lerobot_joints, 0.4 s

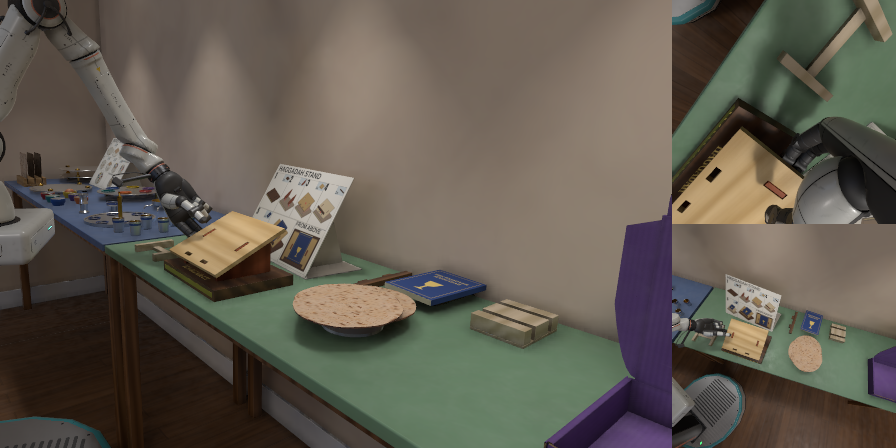R joints -31 21 129 -96 43 -14, 567 65 121, 56 -78 -27, 25 48 -84, 43, tips 21 41 176, 34 105 177, 9 105 178, -14 57 88, -30 55 80. Torso joints 530. Base. Camera 474 -1332 419, 32 93 -20, 95 -32 4
{"j1.pos": -31.3, "j2.pos": 21.4, "j3.pos": 129.1, "j4.pos": -95.7, "j5.pos": 43.0, "j6.pos": -13.6, "grip.pos": 32, "thumb_x.pos": 21.0, "thumb_y.pos": 40.7, "thumb_z.pos": 175.8, "index_x.pos": 34.0, "index_y.pos": 104.7, "index_z.pos": 177.3, "middle_x.pos": 8.9, "middle_y.pos": 105.4, "middle_z.pos": 177.6, "ring_x.pos": -14.4, "ring_y.pos": 57.2, "ring_z.pos": 88.1, "little_x.pos": -30.4, "little_y.pos": 55.2, "little_z.pos": 79.6, "t1.pos": 530.2, "forward.pos": 0.0, "left.pos": 0.0, "turn_left.pos": 0.0}

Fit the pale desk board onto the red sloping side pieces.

{"j1.pos": -31.3, "j2.pos": 21.8, "j3.pos": 128.9, "j4.pos": -96.0, "j5.pos": 43.0, "j6.pos": -13.2, "grip.pos": 32, "thumb_x.pos": 21.3, "thumb_y.pos": 38.6, "thumb_z.pos": 176.1, "index_x.pos": 34.0, "index_y.pos": 103.1, "index_z.pos": 178.3, "middle_x.pos": 8.8, "middle_y.pos": 101.2, "middle_z.pos": 178.0, "ring_x.pos": -14.4, "ring_y.pos": 57.2, "ring_z.pos": 92.9, "little_x.pos": -30.4, "little_y.pos": 56.2, "little_z.pos": 83.6, "t1.pos": 530.2, "forward.pos": 0.1, "left.pos": -0.1, "turn_left.pos": 0.0}
